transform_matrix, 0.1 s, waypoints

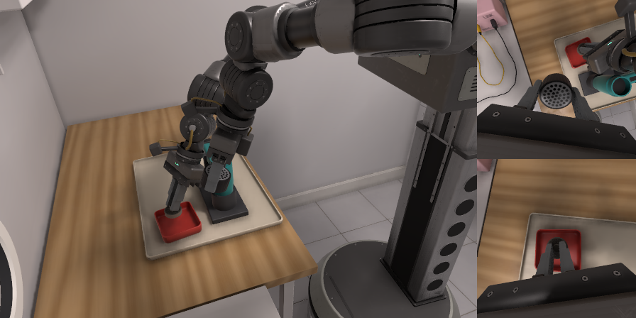R 722 36 877, 44 20 -88, 41 -91 0, 13. L 623 161 1024, 33 -6 -94, -41 -91 -9, 57. Base. Camera 690 741 1443, -16 -82 -55, -97 23 -6
right matrix: 0.798 0.414 0.439 0.722 0.363 -0.910 0.198 0.036 0.481 0.001 -0.877 0.877; gripper: 0.013
left matrix: 0.847 -0.415 0.333 0.623 -0.419 -0.906 -0.063 0.161 0.327 -0.086 -0.941 1.024; gripper: 0.057
base: 0.000 0.000 0.000

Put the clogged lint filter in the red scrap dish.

right matrix: 0.793 0.421 0.440 0.721 0.370 -0.907 0.202 0.036 0.484 0.002 -0.875 0.869; gripper: 0.000
left matrix: 0.849 -0.412 0.331 0.623 -0.416 -0.907 -0.063 0.161 0.326 -0.084 -0.942 1.025; gripper: 0.047
